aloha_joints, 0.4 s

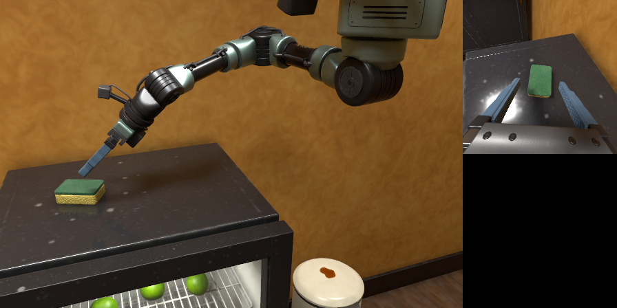R joints 33 97 -99 108 52 -55 -112, 598 205 974, 66 28 -70, 39 -92 0, 80. Torso joints 547. Camera -25 777 1330, 40 -83 -40, -90 -43 -1
[0.575, 1.689, -1.725, 1.877, 0.903, -0.964, -1.958, 1.00, 0.547]

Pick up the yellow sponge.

[0.565, 1.671, -1.736, 1.851, 0.888, -0.952, -1.960, 1.00, 0.547]
